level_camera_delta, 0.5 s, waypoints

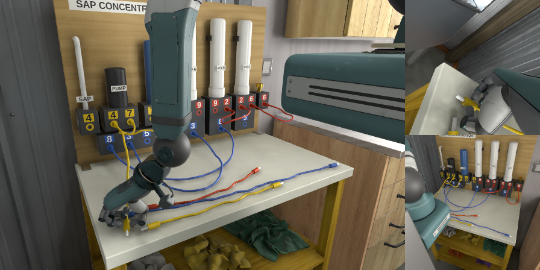R -175 400 524, -1 97 22, -100 0 -6, 8, tips 18 31 106, 18 63 108, 7 43 74. Camera 404, 0 32 95, 100 -1 0

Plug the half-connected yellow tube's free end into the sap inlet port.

R495501499500500500499t500499501i500500500m500500500
